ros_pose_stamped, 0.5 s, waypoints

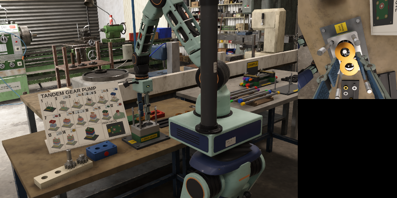R 436 54 136, 0 0 -100, 100 -1 0, 43. Base. Camera -723 800 608, 80 -54 -27, -57 -82 -5
pose: {position: {x: 0.4360, y: 0.0544, z: 0.1363}, orientation: {x: -0.710, y: -0.705, z: 0.002, w: 0.000}}
gripper: {position: 0.0433}
base: {forward: 0.0000, left: 0.0000, turn_left: 0.000}

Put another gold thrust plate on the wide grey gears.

pose: {position: {x: 0.4359, y: 0.0545, z: 0.1248}, orientation: {x: -0.710, y: -0.704, z: 0.002, w: 0.000}}
gripper: {position: 0.0397}
base: {forward: 0.0001, left: 0.0001, turn_left: 0.000}
